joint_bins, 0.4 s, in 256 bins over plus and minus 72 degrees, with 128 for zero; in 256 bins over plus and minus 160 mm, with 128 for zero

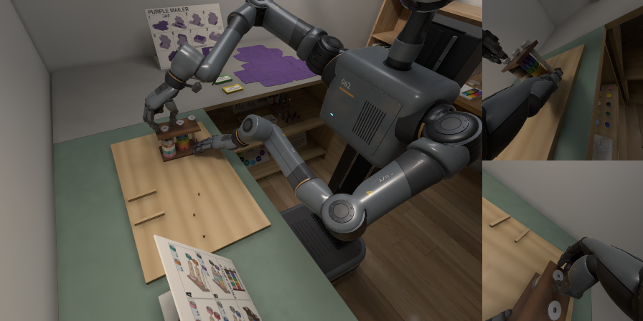R joints 95 88 -102 115 68 -48 60, 621 -299 153, -1 -1 -100, 100 -3 0, 30, tips 16 24 124, 26 70 125, 6 69 124, -13 40 66. L joints 58 14 -77 101 25 -66 56, 447 -220 5, 4 -4 -100, -69 72 -6, 28, tips 58 -103 74, 33 -143 96, 6 -153 102, -22 -144 97. Torso joints 571. Base. Camera 707 388 660, -34 -62 -71, -90 44 5

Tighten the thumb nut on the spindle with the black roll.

123 126 141 109 195 135 19 79 128 128 128 128 128 128 128 128 128 128 128 129 128 128 128 128 128 128 128 34 128 128 128 128 128 128 128 128 128 128 128 128 128 128 128 128
